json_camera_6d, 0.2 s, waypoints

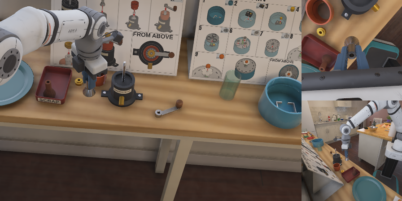R -179 -55 1238, -11 62 78, 61 66 -43, 17. Camera 1055, 11 -62 -78
{"arm": {"position": [-0.179, -0.055, 1.238], "rotation": [0.781, -0.429, 0.454, 0.615, 0.658, -0.434], "gripper": 0.017}}

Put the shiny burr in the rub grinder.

{"arm": {"position": [-0.131, -0.117, 1.190], "rotation": [0.918, -0.235, 0.319, 0.380, 0.748, -0.544], "gripper": 0.000}}
